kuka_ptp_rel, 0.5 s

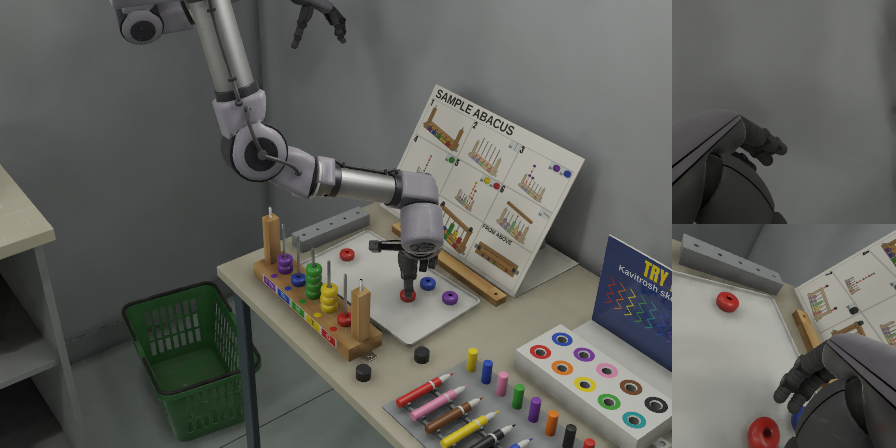R joints 1 17 69 57 -64 -87, 372 -312 45, 0 0 -100, 42 91 0, 42, tips 15 18 124, 23 75 125, 5 75 126, -11 40 66, -27 37 59. L joints -10 19 121 13 -73 10, 425 337 290, 0 0 -100, -100 0 0, 96, tips 15 12 123, 26 -105 124, 5 -106 125, -16 -106 122, -40 -102 103. Torso joints 708. Base. Camera -230 -1516 1073, 29 78 -55, 93 -36 0

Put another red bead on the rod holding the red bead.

R: PTP_REL {A1 2.76, A2 -1.03, A3 -7.43, A4 0.86, A5 2.30, A6 -4.73}
R: GRIP(30.8)
R: SET_thumb({thumb_x -0.1, thumb_y 5.1, thumb_z 0.0})
R: SET_index({index_x -1.4, index_y -8.1, index_z 0.0})
R: SET_middle({middle_x 0.0, middle_y -6.0, middle_z 0.0})
L: PTP_REL {A1 0.01, A2 -0.06, A3 -0.01, A4 -0.03, A5 -0.01, A6 -0.03}
